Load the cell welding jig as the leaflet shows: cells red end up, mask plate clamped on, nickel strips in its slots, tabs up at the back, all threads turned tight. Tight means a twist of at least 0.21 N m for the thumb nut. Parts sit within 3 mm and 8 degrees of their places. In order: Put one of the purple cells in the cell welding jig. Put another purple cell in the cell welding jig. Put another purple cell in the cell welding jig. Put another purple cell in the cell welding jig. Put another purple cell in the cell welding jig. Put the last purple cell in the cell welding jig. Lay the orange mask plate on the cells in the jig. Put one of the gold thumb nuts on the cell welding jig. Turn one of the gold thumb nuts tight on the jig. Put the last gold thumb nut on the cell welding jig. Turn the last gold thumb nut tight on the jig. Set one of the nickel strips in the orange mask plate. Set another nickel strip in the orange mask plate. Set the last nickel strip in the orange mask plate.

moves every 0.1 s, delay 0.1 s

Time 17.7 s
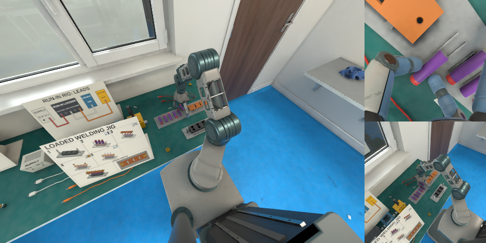C557 R500686407499600502411500455021t500480658i612500648m500520658r388500648e523569360 E477557

R496503507502500501500i503500498r497500498
R497503504
R499502502501500500500i505500496r495500496
Ri504500497r496500497
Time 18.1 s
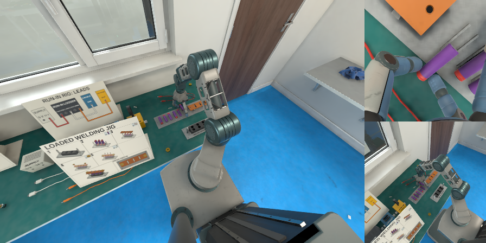C558 R499687409498600504411500455021t500480657i615500645m500520658r385500646e522570361 E477557

Rt500505500i509500492m500495500r490500492
Ri508500494
Rt500505500m500494500r494500495
Rt500501499i502500499m500497498r499500499
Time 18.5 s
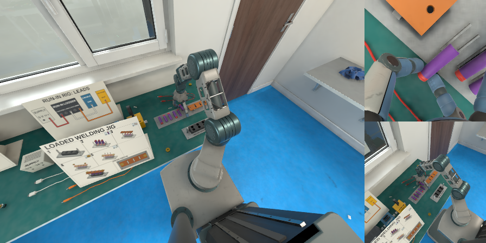C557 R499687409498600505411500455015t500484658i624500638m500518659r376500639e522570361 E477557

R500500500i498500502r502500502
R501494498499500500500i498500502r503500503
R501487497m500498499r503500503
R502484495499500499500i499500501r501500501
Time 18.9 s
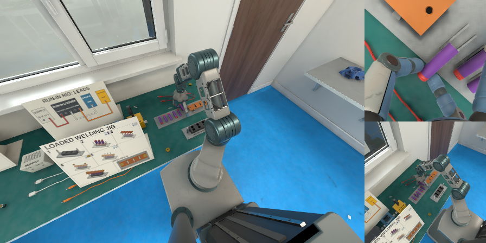C557 R499684408498600504411500455015t500483658i622500640m500517657r379500641e523568359 E477557

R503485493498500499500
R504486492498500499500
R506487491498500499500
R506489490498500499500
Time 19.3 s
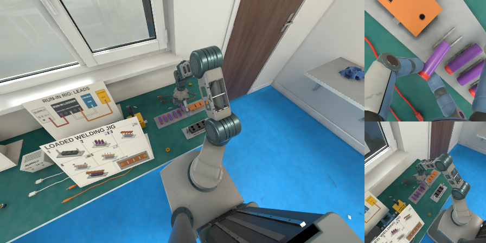C557 R501678405499600502411500455016t500483657i622500640m500518658r379500641e525564356 E477557

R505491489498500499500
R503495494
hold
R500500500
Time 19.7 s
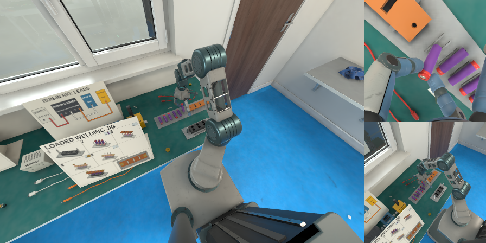C557 R502676402500600500411500455016t500483657i622500640m500518658r379500641e526563354 E477557

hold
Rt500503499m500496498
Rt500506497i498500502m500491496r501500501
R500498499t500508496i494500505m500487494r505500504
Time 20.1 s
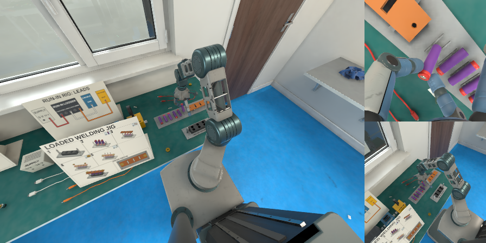C558 R502676402500600500411500455014t500484657i621500641m500517657r379500641e526563354 E477557

R502488497i492500506r507500506
R505477493i493500506r507500505
R512473483i493500505r507500505e519484475
R520474472501500500500i493500505r507500505
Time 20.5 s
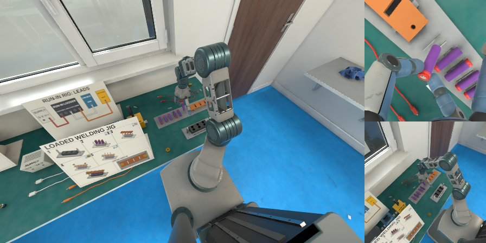C558 R505668398500600500411500455013t500484657i613500648m500517657r387500647e530558347 E477557

R528480464502500501500r507500505
R531488459502500502500i495500503r507500504
R532494456503500502500r503500502
R532497455505500503500
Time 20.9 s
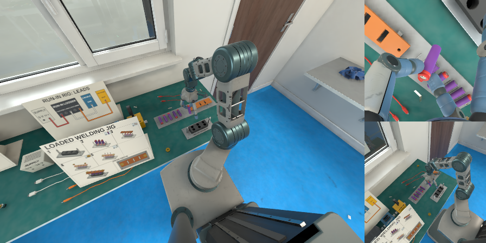C558 R517662382498600505411500455013t500484657i606500652m500517657r395500652e543550329 E477557

R530501453507500504500i497500502r502500501
R528505454508500504500i496500502r501500500e535493451
R522506462508500504500e530497459
R516504471506500504500i499500500r502500501
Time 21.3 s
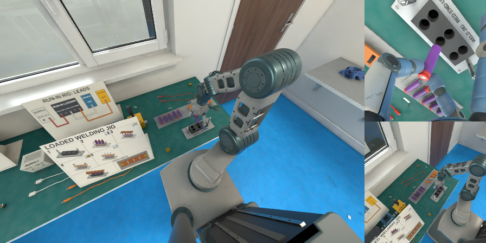C557 R528664364492598517411501455013t500484657i602500654m500517657r396500653e556546310 E477557

R507502485i498500501r504500502
R502501495i497500501r505500502
hold
Ri497500501r503500501
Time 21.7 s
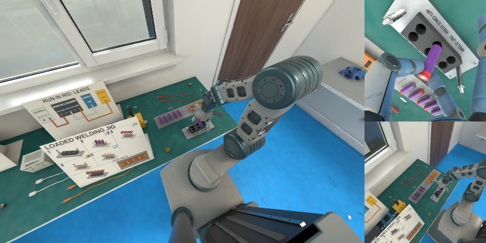C557 R530664359490598520411500455013t500484657i599500655m500517657r401500655e559546305 E477557

R500500501
R499503501t500505498i498500501m500491496r502500501
R498507501t500504498i500500501m500492496r500500501
R498507501t500504499i502500499m500493497r498500499
R499505501t500503499i505500498m500494497r496500498
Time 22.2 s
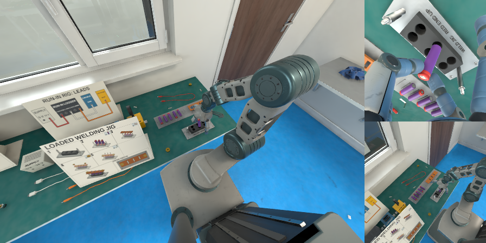C557 R530666360490598519411500455014t500484657i598500656m500517657r402500656e558546308 E477557

R500503501i506500497r494500497
R499502502i506500496m500495498r494500497e500502502
R499502501i505500497r494500497e501503500
R500502499501500500500i505500497r495500497e500502497
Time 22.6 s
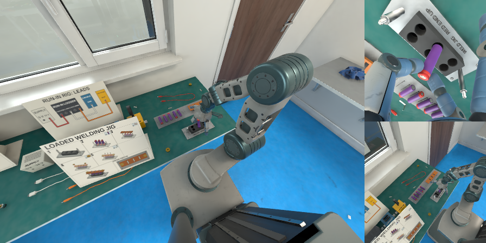C558 R529668360490598519411500455014t500484657i604500652m500517657r396500653e558547309 E477557

R501502498503500501500e502503494
R502501497505500503500i503500498r497500498
R503501494508500505500
R504502493511500506500t500503499i502500499m500495498r498500499
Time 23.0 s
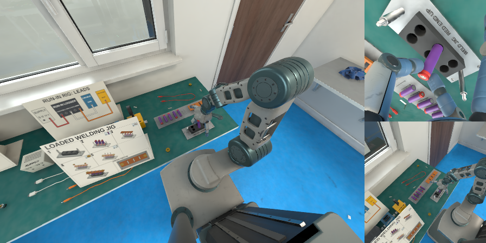C557 R530668360488596524411500455014t500484657i609500650m500517658r391500650e559548305 E477557

R504502492512500506500r498500499
R504502493510500505500i501500499r499500499
R502502496506500503500i501500499r498500499
hold
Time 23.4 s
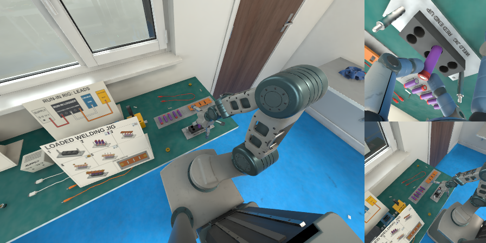C557 R531669357481590539411500455014t500484658i610500649m500517658r389500649e561548299 E477557

R500500500
Rr497500497
R500500500m500496498r495500496
R500501499501500501500t500502499i501500499
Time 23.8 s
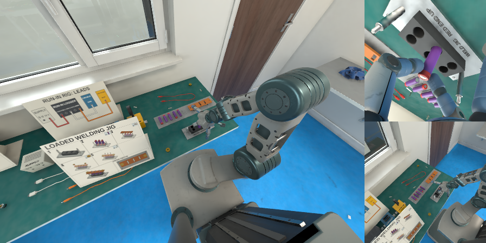C557 R531669357480590540411500455014t500484658i611500648m500517658r386500647e561548298 E477557

R501502499502500501500i502500498m500497498
R502503498502500501500i503500498r498500498
R502503498502500501500t500501499i504500498m500497499r498500498
R501504497502500502500i503500498
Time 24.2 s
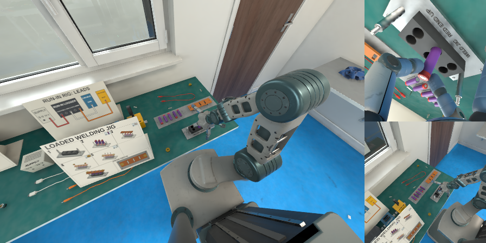C557 R532670356479588542411500455015t500484657i614500646m500517657r383500644e561549297 E477557

R501505498503500502500i502500498r501500501
R501508499i503500497m500498499r501500501e497505502
R500510499t500501500e495507505
R500508500i500500499m500499500r500500499e496506505
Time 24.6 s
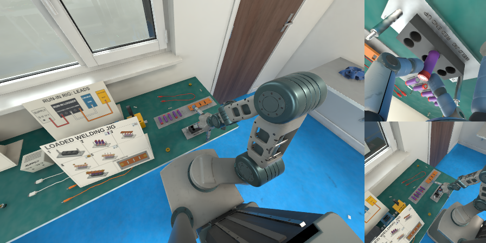C557 R532672356477587545411500455015t500483657i618500644m500518658r382500644e559551298 E477557

Rt500499500i498500502m500501500r499500499
Rt500497500m500503500
hold
Ri500500501
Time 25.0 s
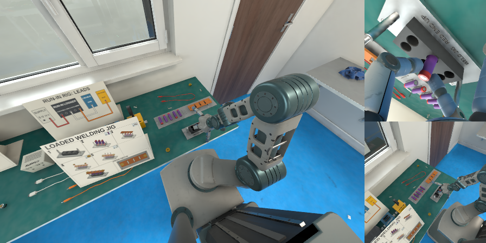C557 R532674356477586545411500455019t500481657i616500645m500519658r382500643e559552299 E477557

R500498500i504500497r497500498
R500490500i506500495r496500497
R498482501499500499500i506500495r496500496e506494479
R491483509497500498500i505500496e501497488
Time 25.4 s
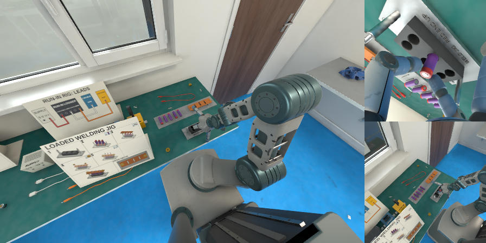C558 R532671356477587545411500455021t500480658i620500642m500520657r378500640e560550294 E477557

R482489519494500497500r498500498
R474499530490500495500i502500498
R468506536488500494500
R465509538488500494500
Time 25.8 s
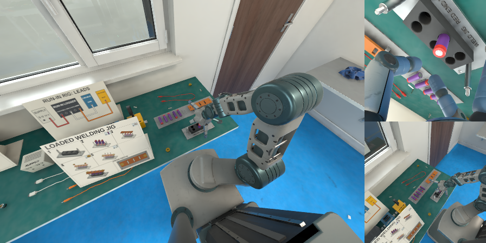C557 R524668365482592535411500455021t500480658i624500639m500520657r376500638e555553305 E477557

R465509538488500494500
R465509538488501493500
R465510538488501493500
R465510538488500494500
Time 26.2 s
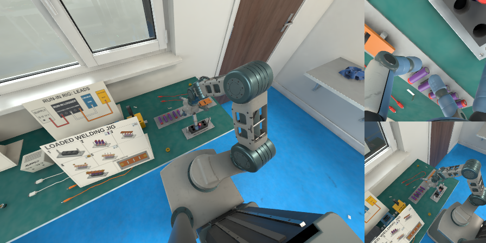C557 R509672381492598517410500456021t500480658i624500638m500520657r376500638e542561328 E477557

R467509536489500495500
R473507529491500496500e474525538
R481506521494500497500e481521527
R491503511498500498500
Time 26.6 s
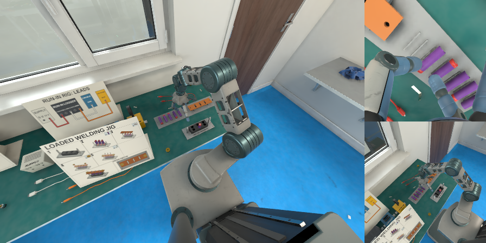C558 R497675394499600501410499456021t500480658i624500638m500520657r376500638e531571345 E477557

hold
hold
hold
hold
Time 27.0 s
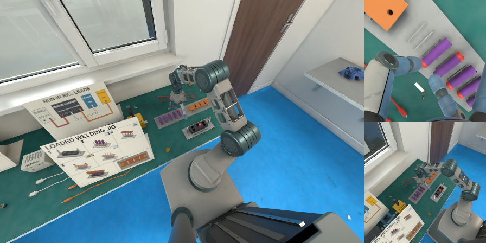C557 R495677396500600500410500456021t500480658i624500638m500520657r376500638e530572346 E477557

R499508500502500501500
R499515499503499502500
R499517499503498502500
R499515499
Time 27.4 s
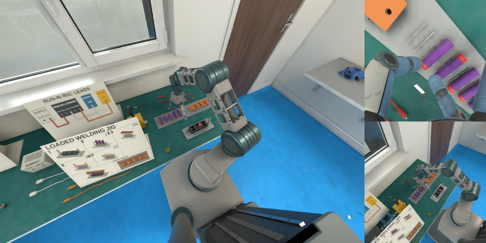C558 R495681396499600502411500455021t500480658i624500638m500520657r376500638e530574346 E477557

R500514500
R500512500501500500500
R500506500
hold
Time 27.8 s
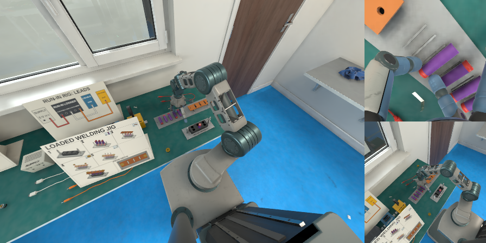C558 R495686396498600504411500454021t500480658i624500638m500520657r376500638e529576347 E477557

hold
Rt500505500m500495500
hold
Rt500505500m500495500
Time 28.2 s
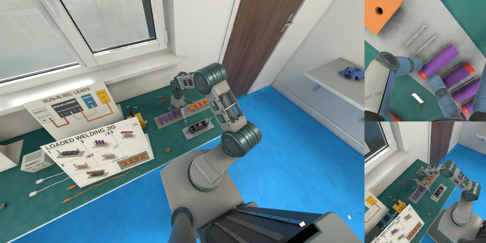C557 R495686396498600504411500454015t500483658i624500638m500518658r376500638e529576347 E477557

Rt500501499m500499499
Rt500501499i499500501m500498499r501500501
R500501500i498500502m500498498r502500502
R498501505
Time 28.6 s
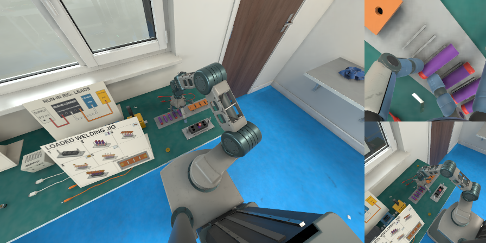C557 R495686396498600504411500454015t500484658i623500639m500517658r377500639e529576347 E477557

R493500513m500498499
R489500520i499500501r501500501
R488500521
R492500516m500499500
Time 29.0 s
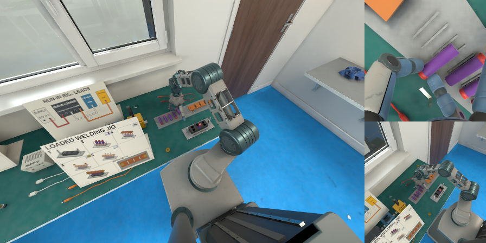C558 R491687403498600504411500454015t500484658i622500640m500517657r378500640e526579352 E477557

R496500508t500499500m500500499
Rt500498500i501500500m500502500r499500500
Rt500497500m500503500
hold
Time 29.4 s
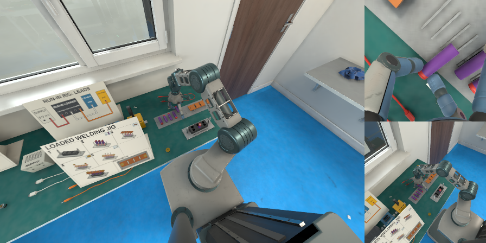C557 R490687405498600504411500454018t500482658i622500640m500519657r378500640e525580353 E477557

Rt500498500i501500499m500501500r499500499
R500501500i502500498r498500498
R500503500
R500504500t500505500m500495500
Rr499500499
